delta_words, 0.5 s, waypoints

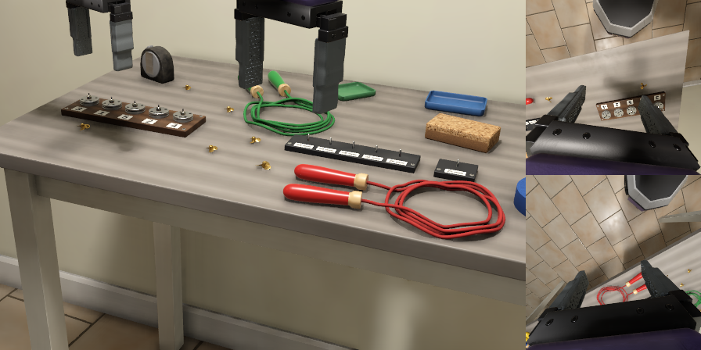R 30 234 695, 0 100 0, -72 0 70, 94. L -236 303 1033, 0 100 0, -72 0 70, 94. Base. Camera 1262, 1 44 90, 100 -2 0

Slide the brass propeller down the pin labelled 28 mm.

R right 3 down 2 near 1 tipaway 0 L right 3 down 1 tipaway 0 B529498439
